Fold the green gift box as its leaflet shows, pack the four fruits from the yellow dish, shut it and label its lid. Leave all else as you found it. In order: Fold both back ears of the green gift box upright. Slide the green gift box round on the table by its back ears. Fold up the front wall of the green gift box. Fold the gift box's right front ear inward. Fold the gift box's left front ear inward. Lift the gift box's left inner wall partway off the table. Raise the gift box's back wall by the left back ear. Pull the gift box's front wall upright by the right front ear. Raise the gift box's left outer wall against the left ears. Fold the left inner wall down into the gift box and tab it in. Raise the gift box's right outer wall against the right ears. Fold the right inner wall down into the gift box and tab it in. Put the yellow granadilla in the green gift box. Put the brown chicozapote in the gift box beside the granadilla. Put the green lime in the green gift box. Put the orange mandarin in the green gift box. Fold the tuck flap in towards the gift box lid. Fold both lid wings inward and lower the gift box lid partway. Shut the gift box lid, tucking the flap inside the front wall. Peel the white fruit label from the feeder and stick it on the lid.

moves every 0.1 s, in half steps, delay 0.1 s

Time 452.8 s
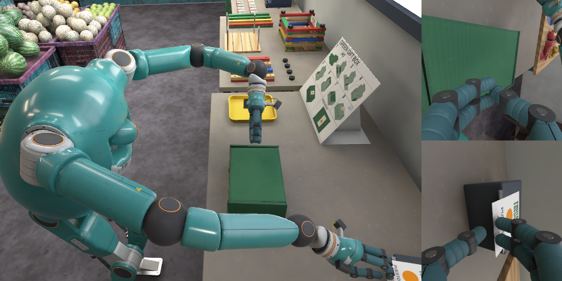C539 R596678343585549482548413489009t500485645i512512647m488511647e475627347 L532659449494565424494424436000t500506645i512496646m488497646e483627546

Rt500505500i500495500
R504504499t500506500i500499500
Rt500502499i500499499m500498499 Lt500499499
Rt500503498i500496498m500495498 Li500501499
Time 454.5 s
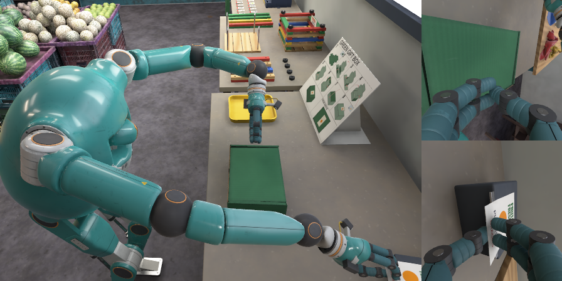C539 R599676342585549482547413490000t500492645i512507646m488507647e477627351 L532660449493564424494424436000t500506645i512497646m488497646e483627546

R491470502
R487462503
R481456502
R474448504i500494497m500494497
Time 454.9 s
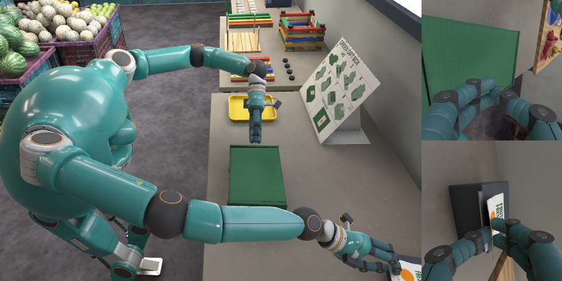C539 R597670343585549481548413489000t500493644i512506646m488506646e475623347 L532659449493564424494424436000t500506645i512497646m488497646e483627546

R465444508
R443440513501498504500e464438444
R423438521502498509500e455432440
R417450536502498509500
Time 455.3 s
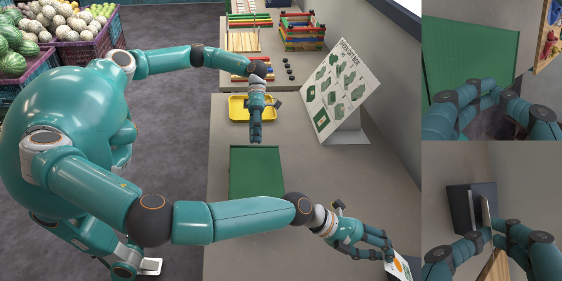C539 R589659345585550482548413489000t500493644i512506646m488506646e469613336 L532659449493564424494424436000t500506645i512497646m488497646e483627546

R423470556501498506500
R431486574501496504500
R434496587501496504500
R435502591499496504500
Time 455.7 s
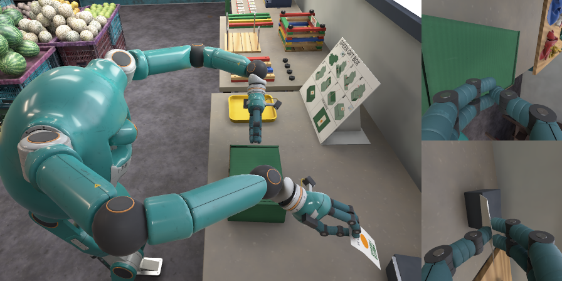C539 R572651356583553484552415489000t500493644i512506646m488506646e461604328 L532659449493564424494424436000t500506645i512497646m488497646e483627546

R437502594500494502500
R437502594501494502500
R438502590501496502500
R438502590500496502500
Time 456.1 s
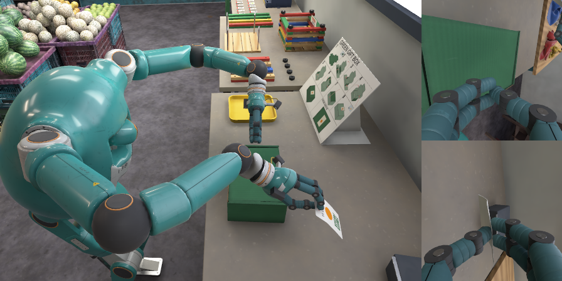C539 R558651376583555487554416491000t500493644i512506646m488506646e462603329 L532659449493564424494424436000t500506645i512497646m488497646e483627546

R437502592500496502500
R437502592501494502500e528492538
R438502590501494504500
R436502590499496504500
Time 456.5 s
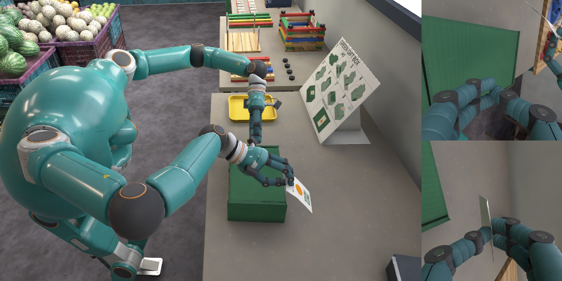C539 R545651396582556490555417493000t500493644i512506646m488506646e467603335 L532659449493564424494424436000t500506645i512497646m488497646e484627546

R435502591500496502500
R438502590500496502500
R441502585500496502500
R463500553
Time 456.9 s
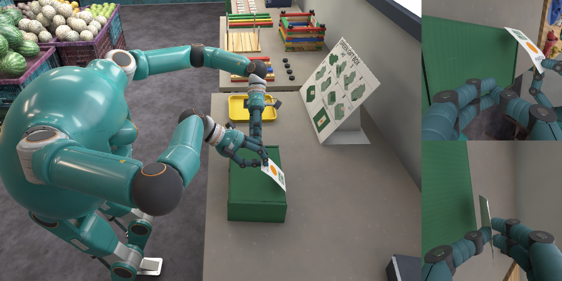C539 R531652416582557493557418495000t500493644i512506646m488506646e475603347 L532659449493565424494424436000t500506645i512497646m488497646e484627546

hold
hold
hold
hold
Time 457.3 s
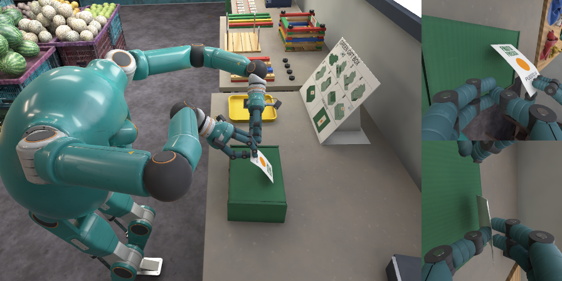C539 R526652423582557493557418495000t500493644i512506646m488506646e478603353 L532659449493564424494424436000t500506645i512497646m488497646e484627546

hold
R502510500 L504506482
R504518501 L509510463
R504520499 L511512455
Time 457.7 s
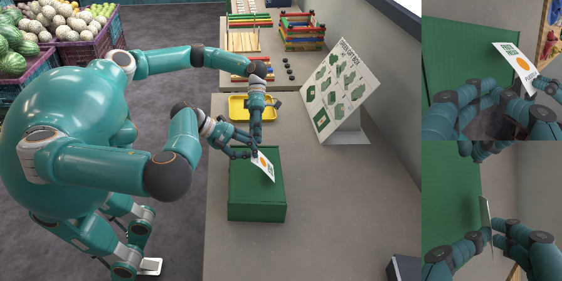C539 R527652423582557493557418495000t500493644i512506646m488506646e478603353 L533660448494564424494424436000t500506645i512497646m488497646e484628545

R500520500502498500500 L510512457
R489526502501498504500 L510512457500498500500
R479530501500500508500 L510512457
R475532502501500513500 L508510457
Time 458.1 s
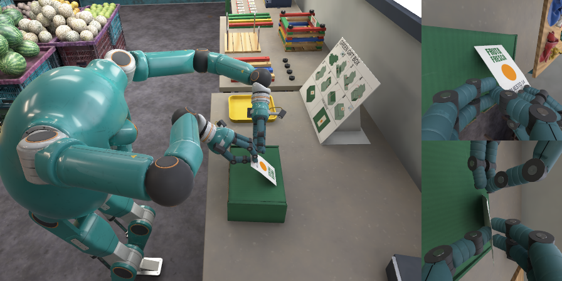C539 R526657423581558494558419495000t500493644i512506646m488506646e478606353 L535663438494565424494424436000t500506645i512497646m488497646e488630537

R477532503500500516500 L508512457
R481530502502500519500 L504514458
R487526501502500519500 L500516459
R492520500502500517500 L496516458
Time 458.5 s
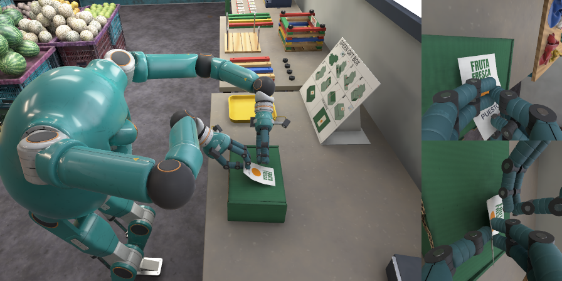C539 R521664423574567495567426494000t500493644i512506646m488506646e478609353 L537665429494565424494424436000t500506645i512497646m488497646e491631530

R494514501501500515500 L495518460
R496508501 L495518460
L495518462
L497522477
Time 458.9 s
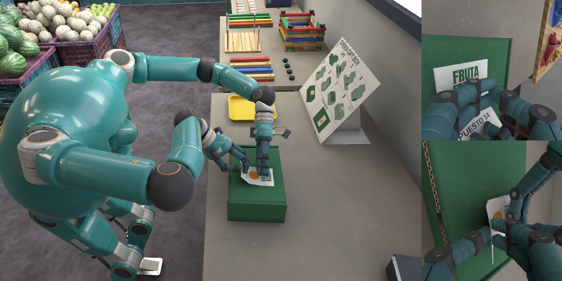C539 R520668423567574495574433494000t500493644i512506646m488506646e478609353 L536669420494565424494424436000t500506645i512497646m488497646e493633523

L500524492
L500522500
L500520500m500501500
L500518500
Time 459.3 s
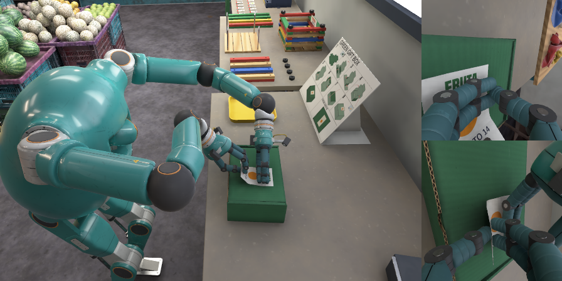C539 R520668423567574495574433494000t500493644i512506646m488506646e478610353 L535673417494564424494424436000t500506645i512498646m488498645e493636520

L500520500
Li500499500
hold
Lt500497499m500497501
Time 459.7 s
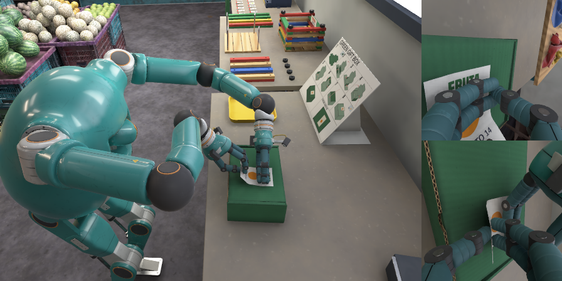C539 R520668423567574495574433494000t500493645i512506646m488506646e478610353 L535674417494565424494424436000t500508645i512500645m488501645e493636520

hold
hold
Rt500505498m500495498
Rt500502499i500497499m500498499
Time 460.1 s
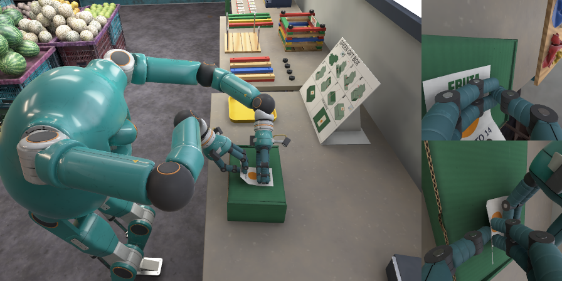C539 R519668423567574495574433494000t500493645i512506646m488506646e478610353 L535674417494565424494424436000t500508645i512500645m488501645e493636520

Rt500499500i500501500m500501500 Lm500496501
Rt500498500i500502500m500502500
Rt500497500i500503500m500503500 Lt500497499
Rt500497500i500505500m500505500
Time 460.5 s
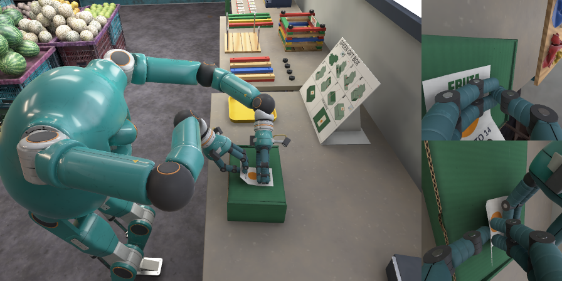C539 R519668423567574495574433494000t500491645i512507646m488507646e478610353 L535674417494565424494424436000t500508645i512500645m488501645e493636520

Rt500492499i500510500m500509500 L498518500500500502500
Rt500491499m500508500
Rt500491500m500506501
Lt500498499i500497501
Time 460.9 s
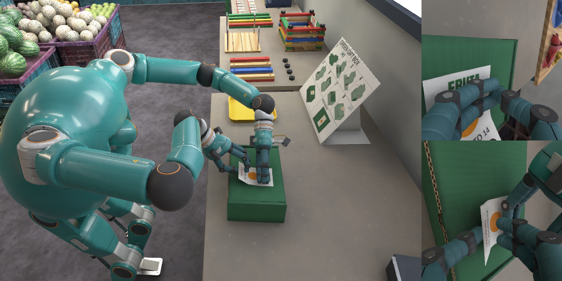C539 R520668423567574495574433494015t500482645i512515646m488514646e478610353 L535674417495565424495424436000t500508645i512500645m488501645e493636521

Rt500497500
Rm500501500 Lt500498498
Rt500500499
Rt500501500 Lm500495501
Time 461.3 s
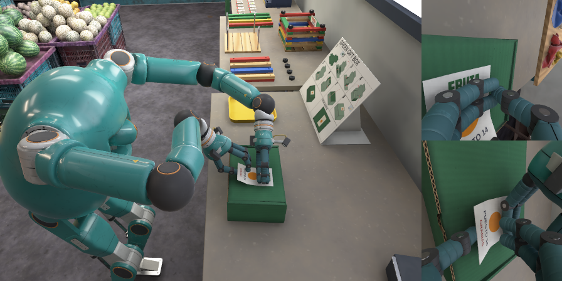C539 R520668423567574495574433494023t500477645i512517646m488517647e478610353 L535674417495565424495424436000t500508645i512500645m488501645e493636521

Rt500502500
R496500499t500502500
R494502499t500502500
R492502498t500502500
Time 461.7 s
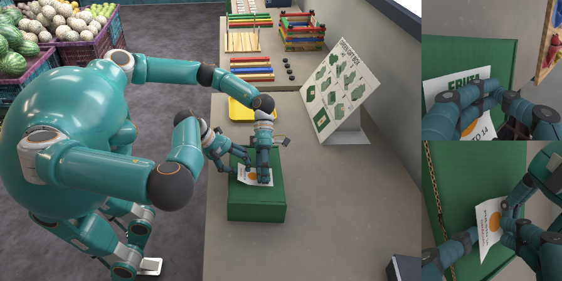C539 R519668423567574495574433494022t500478645i512517646m488518647e478610353 L535674417495565424495424436000t500509644i512501645m488501644e493636521

R490500500500500502500t500502500
R485500501
R482500500
R484500498t500501500 Li500496501
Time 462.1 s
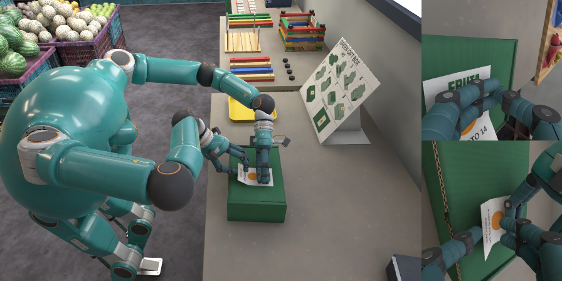C539 R517668424567574495574433494020t500480646i512517646m488518647e478610353 L535674417495565424495424436000t500509644i512501645m488501644e493636521

R485500501
R483502502 L498516500t500498499
R482502500
R488502499
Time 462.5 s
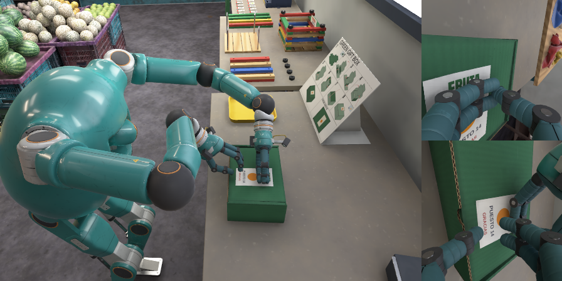C539 R513668424567574495574433494019t500481646i512517646m488518647e478610354 L535674417495564424495424436000t500509644i512501644m488501644e493636521

R496500499
hold
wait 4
R502502499 Lm500495502
hold
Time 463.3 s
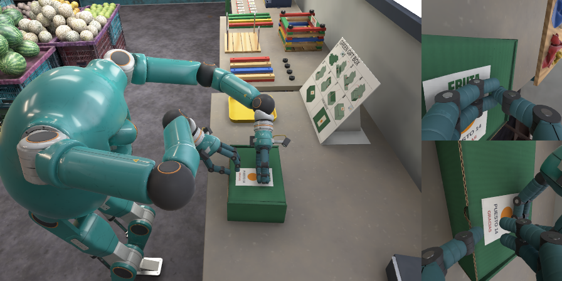C539 R512668424567574495574433494019t500481646i512517646m488518647e478610354 L535674417495564424494424436000t500509644i512501644m488501644e493636520

hold
R499488485511512505500t500498500i500502500m500502500 Lt500499499
R494474472520524511500t500490500i500510500m500510500 L498514500i500495501
R492466465524528512500 L498502500
R492468465522528511500 L498490501t500498500
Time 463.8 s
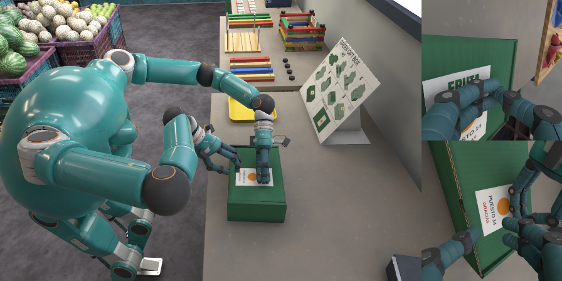C539 R510663419562579495576439476033t500474646i512524646m488525647e476608348 L535673417494565424495424436000t500509644i512500644m488499645e493636520

R495470462524530512500 L487486511
R498472458524528512500 L474486523i500498501
R507474446524528512500 L450496527500500500500t500498499i500501500m500500499e484488550
R515480438522528511500 L439504524t500495498i500504499m500503498
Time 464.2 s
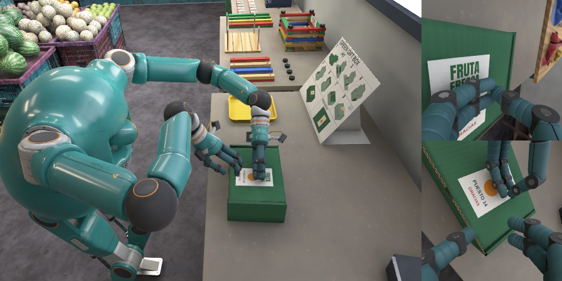C539 R509658411555584497573450453039t500471646i512527646m488527647e471607340 L531671420494565424495424436000t500507644i512496645m488496646e493635524

R520482433522530511500 L457518517t500494497i500505498m500504498
R522484435523528514500 L484528506t500500501i500500501m500500501
R522482433524528512500 L498520500t500501501
R520484433524530512500 L500512498i500498501
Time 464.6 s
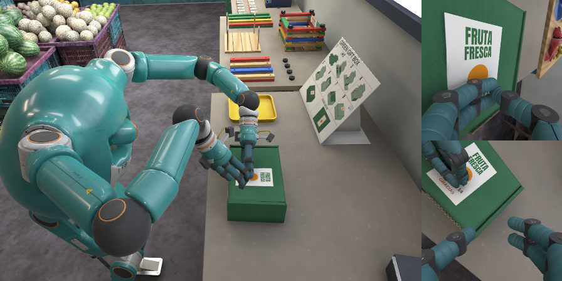C539 R513654397547588501564467431039t500471646i512527646m488528647e461605328 L524674423494564424495424436000t500507644i512499645m488498645e490634532

R520484433522528511500e453486462 L500502498t500499499i500498500
R522484433522528511500 L498492491
R522482433524528512500 L497488460m500499500
R520482433524528512500 L495492433t500499500
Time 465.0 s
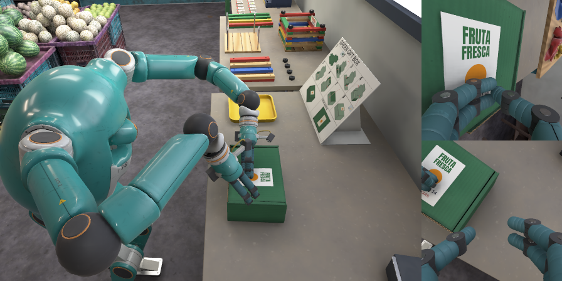C539 R517650383540591507549485414039t500471646i512527646m488528647e451603319 L524673422494565424495424435000t500507644i512497646m488497646e490634531

R521482431522528511500 L496508450t500499500
R517484436520528511500 L500522482i500501500m500501500
R511490463513518507500 L502520500
L500512502
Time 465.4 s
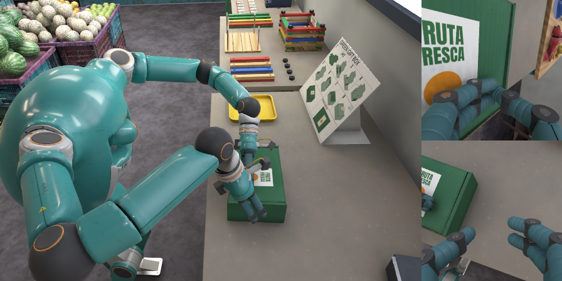C539 R521646369535593515531503405039t500471646i512527646m488528647e443602314 L523674413494565424495424436000t500507644i512499645m488498645e492635524

R502502499 L500502502
L504490501
L527488498
L554492496t500498500
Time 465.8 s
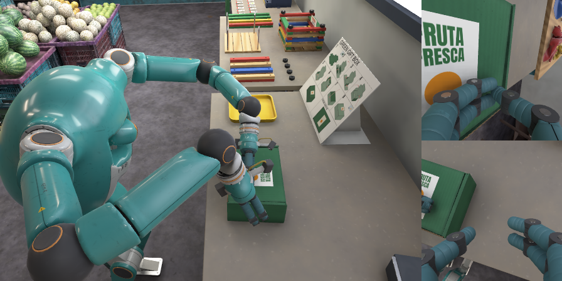C539 R521647368534593515530504405039t500471646i512527646m488528647e443603314 L524673413494565424495424435000t500507644i512498646m488498646e493634524

L565496495m500501500
L561500494i500501500
L538512497t500498499
L515522499
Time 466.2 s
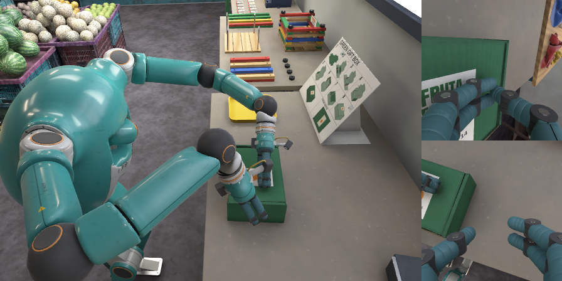C539 R521646368534593515530504405039t500471646i512527646m488528647e443602314 L537672412494565424495424435000t500507645i512497646m488497646e494634516

L502518500
hold
L500504500t500497499
L501492506m500499500
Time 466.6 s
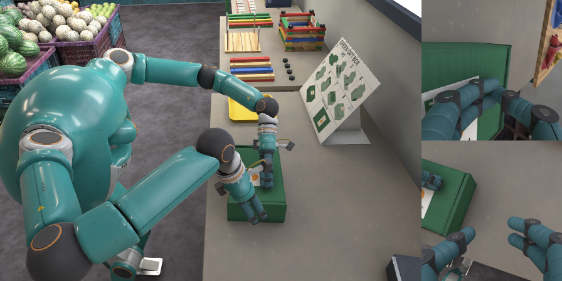C539 R521646369535593515530504405039t500471646i512527646m488528647e443602314 L537674412494565424494424436000t500508645i512500645m488500646e494635514

L504490536
L505492565
L502508552
L500522518
